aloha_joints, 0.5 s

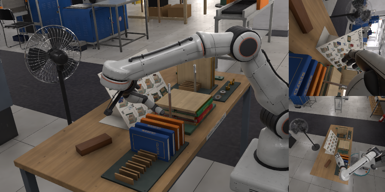R joints -47 24 78 -96 133 5, 498 223 223, -36 -63 -69, 89 -45 -6, 136, tips 22 -43 156, 30 175 157, 6 176 158, -18 176 153, -42 172 125. Torso joints 425. Base. Camera -136 1120 762, 53 -74 -41, -83 -56 -8
[-0.813, 0.415, 1.356, -1.679, 2.319, 0.090, 1.00, 0.022, -0.043, 0.156, 0.030, 0.175, 0.157, 0.006, 0.176, 0.158, -0.018, 0.176, 0.153, -0.042, 0.172, 0.125, 0.425, 0.000, 0.000, 0.000]

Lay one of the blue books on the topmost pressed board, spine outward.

[-0.975, 0.578, 1.415, -1.779, 2.220, 0.136, 1.00, 0.022, -0.043, 0.156, 0.030, 0.175, 0.157, 0.006, 0.176, 0.158, -0.018, 0.176, 0.153, -0.042, 0.172, 0.126, 0.425, 0.000, 0.000, 0.000]
